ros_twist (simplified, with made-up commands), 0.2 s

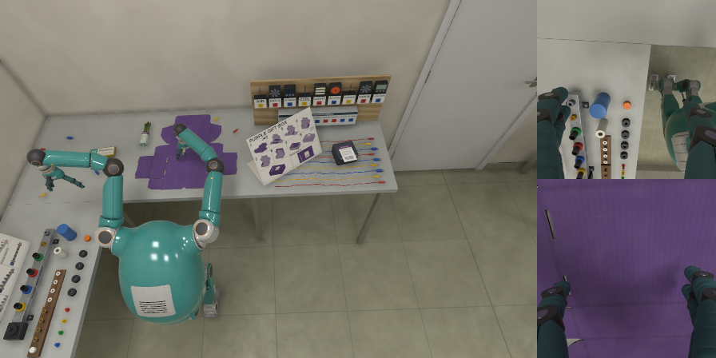R 633 -79 53, 0 0 -100, -1 100 0, 126, tips 0 -75 146, 12 74 147, -12 74 147. L 300 436 288, 0 0 -100, 0 -100 0, 126, tips 0 75 145, 12 -74 147, -12 -74 147. Base. Camera -598 -571 1646, 55 2 -83, -2 -100 -4

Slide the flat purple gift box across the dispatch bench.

right_twist: {linear: {x: 0.033, y: 0.000, z: -0.125}, angular: {x: 0.00, y: 0.00, z: 0.00}}
right_gripper: {position: 0.126}
right_thumb: {thumb_x: 0.000, thumb_y: 0.000, thumb_z: 0.000}
right_index: {index_x: 0.000, index_y: 0.000, index_z: 0.000}
right_middle: {middle_x: 0.000, middle_y: 0.000, middle_z: 0.000}
left_twist: {linear: {x: 0.000, y: 0.000, z: 0.000}, angular: {x: 0.00, y: 0.00, z: 0.00}}
left_gripper: {position: 0.126}
left_thumb: {thumb_x: 0.000, thumb_y: 0.000, thumb_z: 0.000}
left_index: {index_x: 0.000, index_y: 0.000, index_z: 0.000}
left_middle: {middle_x: 0.000, middle_y: 0.000, middle_z: 0.000}
cmd_vel: {linear: {x: 0.000, y: 0.000}, angular: {z: 0.00}}
